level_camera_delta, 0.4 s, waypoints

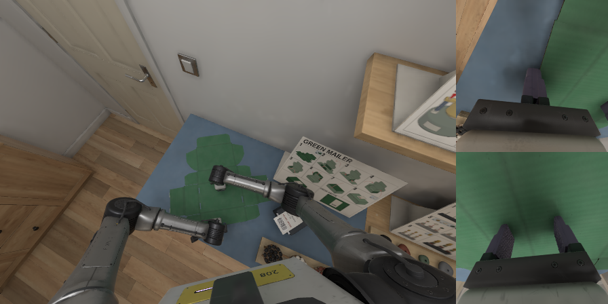R -42 837 147, 0 100 0, 15 0 -99, 70. L -52 837 -79, 0 100 -1, -15 1 99, 0. Base. Head -12 69. Camera 852, 0 93 36, 100 0 0

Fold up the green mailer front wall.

R500500500500502499501 L500498500501500500500 B500500500
